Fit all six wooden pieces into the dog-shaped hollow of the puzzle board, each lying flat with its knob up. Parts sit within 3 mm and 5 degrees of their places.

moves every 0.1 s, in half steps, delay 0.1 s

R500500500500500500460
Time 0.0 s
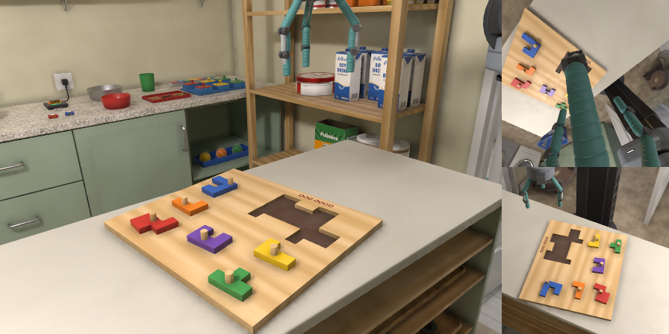C522 R532528449500600501581500559128e568441403

R492504500500504500460
R480512499501510502460
R457530498503520505460
R437548498503530505460
R421564496503536507460
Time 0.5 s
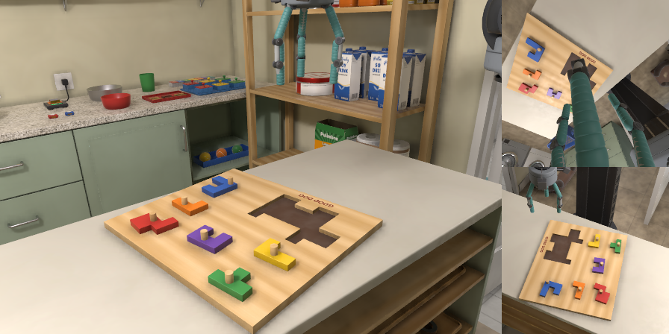C522 R526533449498600502587501549101e565442404

R415576497504538509460
R413580496504540509460
R413580496504540509462
R412582498504540511500
R412582498504540511500
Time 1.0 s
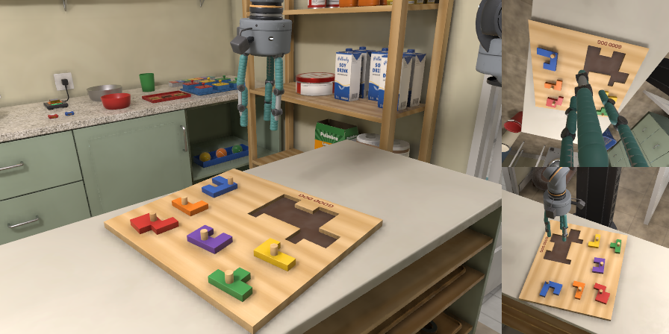C522 R505552447493600505598506518060e548453406

R412582498503540513500
R412582498501540513500
R412582498501540513500
R412582498501540513500
R412574498501540515500
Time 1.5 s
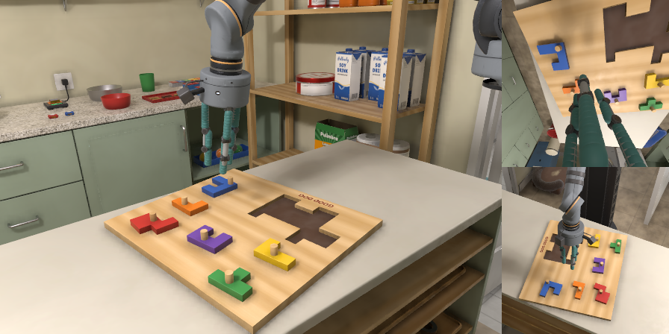C522 R479577446486599510596516476040e531472407

R416560499501538515500
R433540499501530513500
R452524501500520508500
R471512501501512506500
R487508501
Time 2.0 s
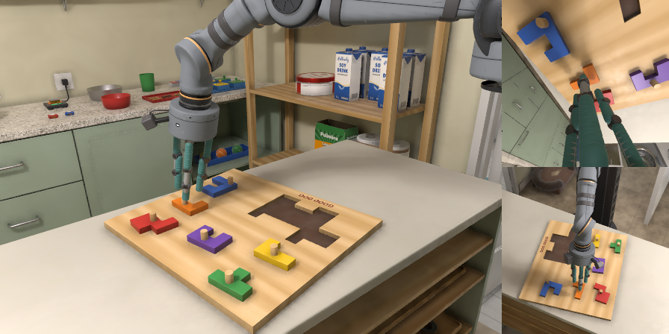C522 R462589446481597513584523451040e521494404

hold
hold
hold
R500502502500500500481
R499512506
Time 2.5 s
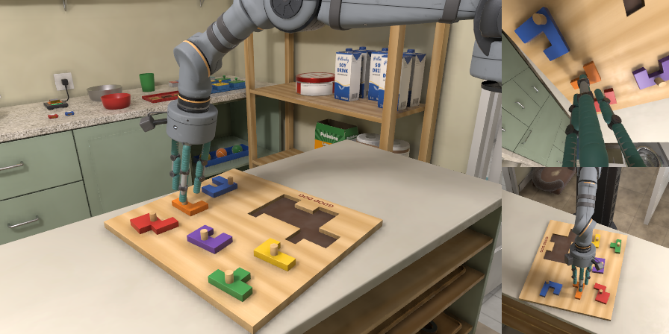C522 R461590446480597514583525450040e520495404

R496524509501500502500
R494526507
R495520505
R498512501
R498506501
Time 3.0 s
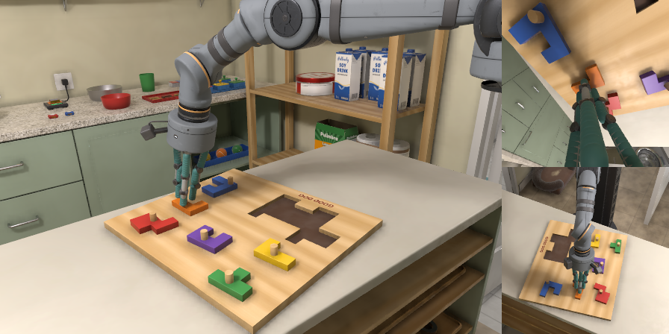C522 R460595447479597515583526450021e520502405

hold
hold
hold
R500500500500500500479
hold
hold
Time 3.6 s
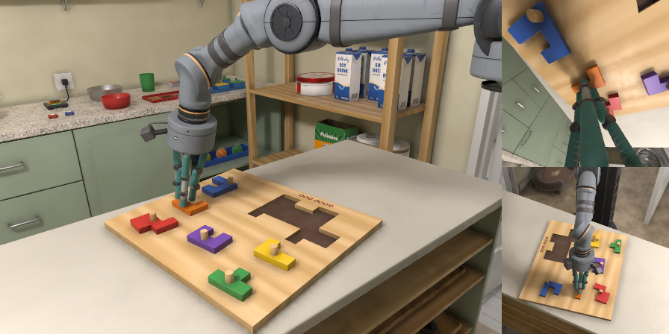C522 R459596447479597515583526450020e520503405

hold
hold
R500502500
R500500500
R500492500
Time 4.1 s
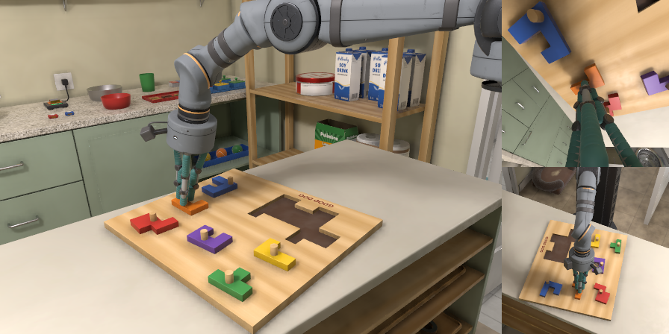C522 R459595447479597515583526450014e520503405

R502478500500498500500
R506458499502486499500
R517448498506470493500
R532454495509444488500
R545470492510422484500
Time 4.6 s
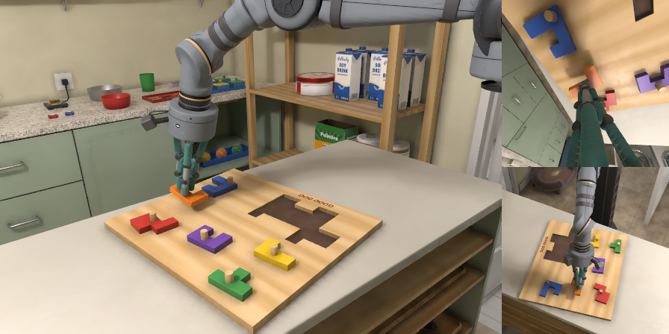C522 R461588447479597515588525461013e521493405

R551486493510410482500
R553496492511406480500
R553500492510404482500
R553500492508404481500
R555500492506404483500
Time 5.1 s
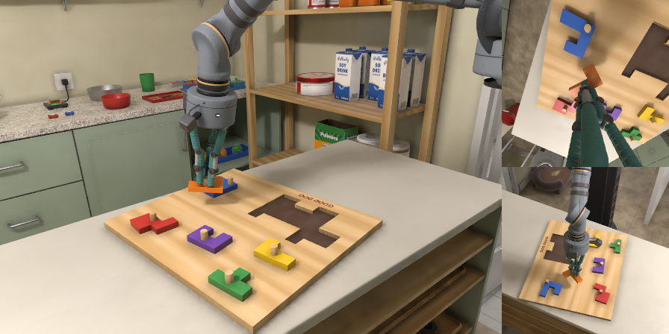C522 R474583445485598511590509542013e527480408

R553500492506404485500
R553500492506402485500
R553500492504402484500
R553500492503402486500
R553502492501402488500
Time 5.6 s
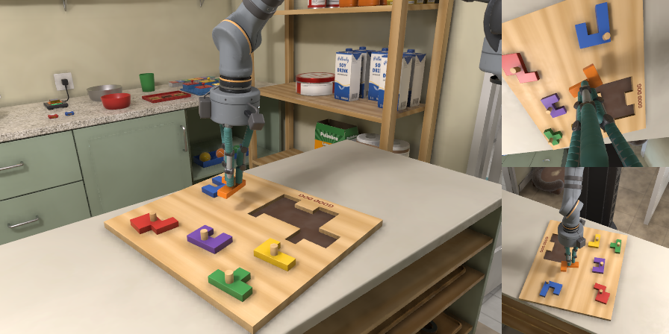C522 R489583443492599506521495598013e533474411

R553500492498402489500
R553502492498404489500
R551508491498406491500
R547516492496412491500
R534526496497432493500
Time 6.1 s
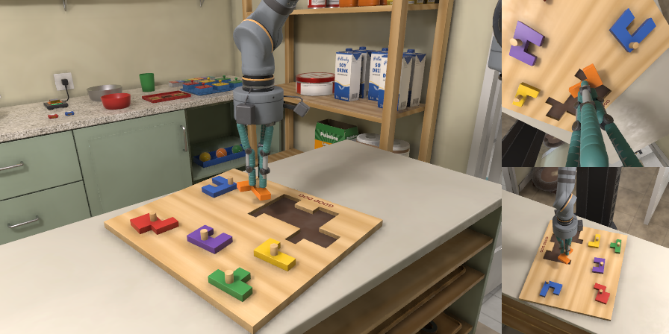C522 R504584441498600502435497576013e540470414

R521534497499456496500
R511534498499480498500
R502528499
R500516500
R500506500
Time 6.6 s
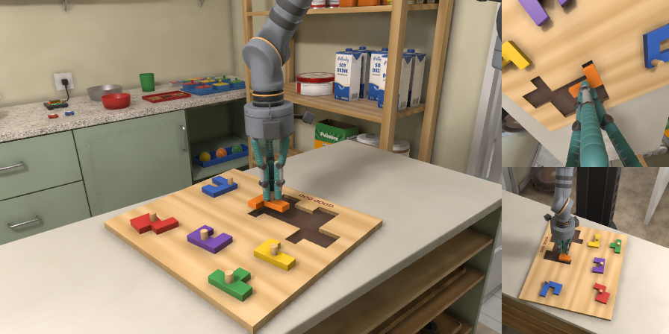C522 R509592440502600500412502547013e540475416

R500502500
hold
hold
R500500500500498500500
hold
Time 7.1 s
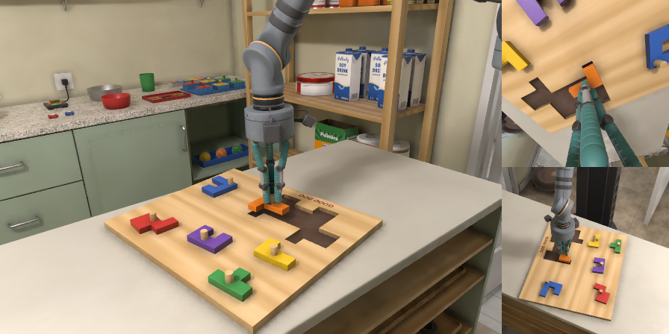C522 R509593440501600500412501548013e540476416

hold
R498502500498502500500
R496504499
R499512498
R500520498
